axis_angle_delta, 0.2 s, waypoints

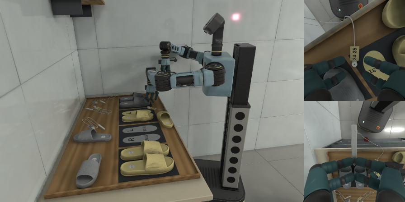R 397 -176 215, 0 0 -100, -34 94 0, 1, tips 19 -8 108, 19 9 109, -19 7 108, -19 -6 108. L 470 -2 61, 0 0 -100, 17 99 0, 34, tips 19 25 110, 19 -25 109, -19 -25 109, -19 25 110. Base. Camera 183 1318 599, 20 -91 -37, -98 -20 -3

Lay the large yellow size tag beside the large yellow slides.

right position: 0.0 0.0 0.0; rotation: -0.97 0.25 0.01 0.1; gripper: 0.0; thumb: 0.0 0.2 -0.1; index: 0.0 -0.4 -0.2; middle: 0.0 -0.1 -0.1; ring: 0.0 0.1 -0.1
left position: 0.2 0.3 -4.0; gripper: 3.4; thumb: 0.0 0.1 0.0; index: 0.0 -0.1 0.0; middle: 0.0 0.0 0.1; ring: 0.0 0.1 0.0
base: 0.0 0.0 0.0
